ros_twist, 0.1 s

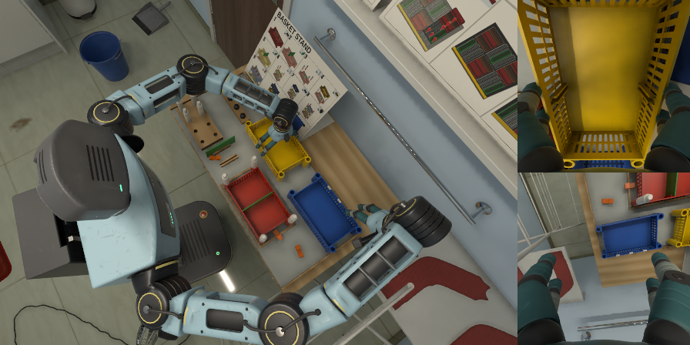R 575 -287 369, 0 0 -100, 0 100 0, 112, tips 19 -66 131, 19 66 131, -19 66 131, -19 -66 131. L 550 134 76, 0 1 -100, 99 13 0, 112, tips 18 75 125, 19 -78 123, -19 -77 124, -19 76 125. Base. Camera 271 -231 1066, 16 27 -95, 92 -39 4

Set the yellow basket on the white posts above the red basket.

right_twist: {linear: {x: 0.000, y: 0.000, z: 0.000}, angular: {x: 0.00, y: 0.00, z: 0.00}}
right_gripper: {position: 0.112}
right_thumb: {thumb_x: 0.000, thumb_y: 0.000, thumb_z: 0.000}
right_index: {index_x: 0.000, index_y: 0.000, index_z: 0.000}
right_middle: {middle_x: 0.000, middle_y: 0.000, middle_z: 0.000}
right_ring: {ring_x: 0.000, ring_y: 0.000, ring_z: 0.000}
left_twist: {linear: {x: -0.017, y: -0.019, z: 0.233}, angular: {x: 0.00, y: 0.00, z: 0.04}}
left_gripper: {position: 0.112}
left_thumb: {thumb_x: 0.000, thumb_y: 0.000, thumb_z: 0.000}
left_index: {index_x: 0.000, index_y: 0.000, index_z: 0.000}
left_middle: {middle_x: 0.000, middle_y: 0.000, middle_z: 0.000}
left_ring: {ring_x: 0.000, ring_y: 0.000, ring_z: 0.000}
cmd_vel: {linear: {x: 0.000, y: 0.000}, angular: {z: 0.00}}
